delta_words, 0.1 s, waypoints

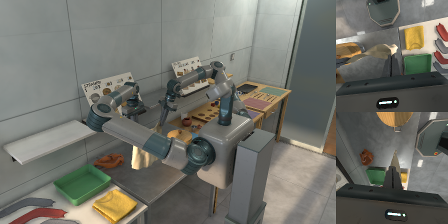R -34 741 1498, -30 95 -8, 62 13 -77, 2. L -176 706 1335, 5 100 6, -66 8 -75, 2. Base. Camera 1126, 1 40 92, 100 -1 0

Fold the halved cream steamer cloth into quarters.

R right 18 up 6 away 5 tipaway 2 ccw 7 tipright 9 close 1 L right 8 down 20 near 12 ccw 1 tipright 1 close 2 B501499500
